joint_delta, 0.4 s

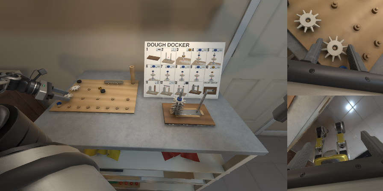R joints 108 35 -65 113 -61 115 -93, 319 -121 288, 0 0 -100, 0 -100 0, 110. L joints 90 116 -113 69 -33 61 -92, 238 662 26, 66 -25 -71, -36 -93 -1, 55. Torso joints 409. Base. Head 35 40. Camera 110 49 412, 63 44 -64, 57 -82 0

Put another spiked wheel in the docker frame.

R500500500500500500500500 L442528593586467490572494 B500500500
